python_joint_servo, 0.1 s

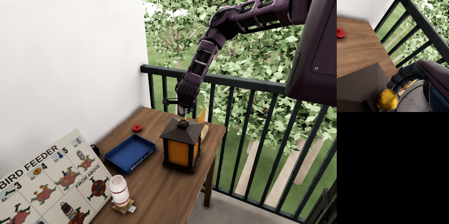R joints 78 25 -130 98 47 -81 154, 452 -160 997, 0 0 -100, 53 -85 0, 33, tips 13 16 105, 20 62 105, 6 62 106, -8 34 55, -18 32 50. Torso joints 922. Base. Camera 127 430 1450, 47 -70 -53, -84 -54 -4
arm.servo_j([1.362, 0.428, -2.263, 1.715, 0.821, -1.419, 2.680])
arm.gripper.move(0.033)
arm.move_thumb(0.013, 0.016, 0.105)
arm.move_index(0.020, 0.062, 0.105)
arm.move_middle(0.006, 0.062, 0.106)
arm.move_ring(-0.008, 0.034, 0.055)
arm.move_little(-0.018, 0.032, 0.050)
torso.move(0.922)
base.move(0.000, 0.000, 0.000)

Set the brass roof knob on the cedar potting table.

arm.servo_j([1.362, 0.429, -2.265, 1.716, 0.815, -1.414, 2.676])
arm.gripper.move(0.028)
arm.move_thumb(0.013, 0.021, 0.105)
arm.move_index(0.020, 0.058, 0.105)
arm.move_middle(0.006, 0.056, 0.106)
arm.move_ring(-0.008, 0.034, 0.056)
